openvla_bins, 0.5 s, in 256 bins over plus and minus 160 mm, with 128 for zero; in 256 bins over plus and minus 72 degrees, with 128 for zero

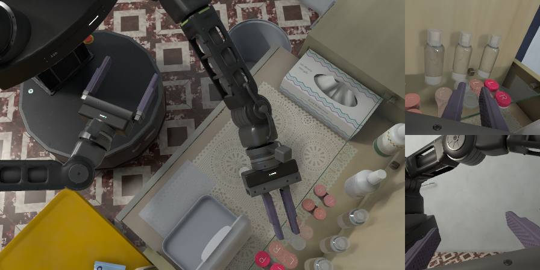R -164 -146 863, 37 -88 30, 93 35 -12, 110. L 178 202 796, 30 95 6, -95 30 -10, 24. Camera 961, 0 -33 -94

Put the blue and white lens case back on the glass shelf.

128 128 128 128 128 128 255 134 126 140 128 128 127 45
